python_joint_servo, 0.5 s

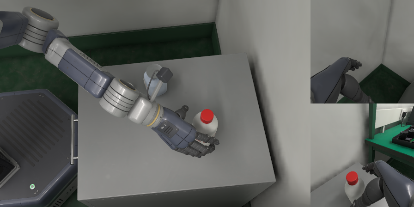R joints -8 38 96 96 -10 -46 17, 360 -610 138, 61 -16 -78, -26 -97 0, 96, tips 15 -12 123, 21 106 124, 4 106 125, -13 107 122, -28 104 102. L joints -47 12 5 127 -24 -96 63, 399 -2 272, 21 -45 -87, -92 -39 -2, 96, tips 15 12 123, 21 -106 124, 4 -106 125, -13 -107 122, -28 -104 102. Torso joints 482. Camera 83 -750 952, 28 30 -91, 64 -76 -5
right.servo_j([-0.143, 0.669, 1.672, 1.676, -0.178, -0.796, 0.297])
right.gripper.move(0.096)
right.move_thumb(0.015, -0.012, 0.123)
right.move_index(0.021, 0.106, 0.124)
right.move_middle(0.004, 0.106, 0.125)
right.move_ring(-0.013, 0.107, 0.122)
right.move_little(-0.028, 0.104, 0.102)
left.servo_j([-0.819, 0.205, 0.082, 2.218, -0.423, -1.676, 1.098])
left.gripper.move(0.096)
left.move_thumb(0.015, 0.012, 0.123)
left.move_index(0.021, -0.106, 0.124)
left.move_middle(0.004, -0.106, 0.125)
left.move_ring(-0.013, -0.107, 0.122)
left.move_little(-0.028, -0.104, 0.102)
torso.move(0.482)

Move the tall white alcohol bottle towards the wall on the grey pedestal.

right.servo_j([-0.120, 0.660, 1.668, 1.515, -0.187, -0.647, 0.319])
